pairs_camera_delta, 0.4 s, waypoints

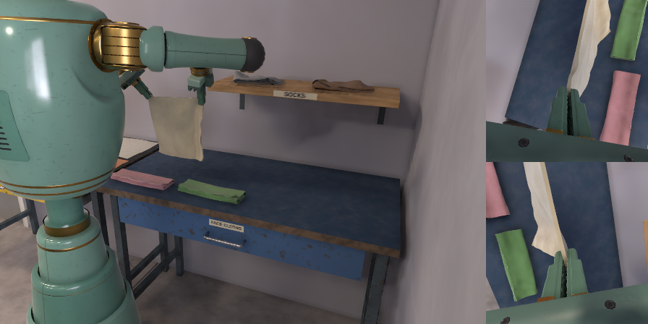R -152 -226 1362, -3 71 70, 35 -66 67, 3. L -370 -261 1439, 59 70 40, -32 66 -68, 3. Base. Camera 1390, 2 -93 -36

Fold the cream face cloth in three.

R: position x=+1 y=-3 z=+0 rotation rx=+0.0 ry=+0.0 rz=-0.2 grip=+1 | L: position x=+0 y=+0 z=+0 rotation rx=+0.2 ry=+0.2 rz=+0.0 grip=+1 | base forward=+0 left=+0 turn_left=+0.0
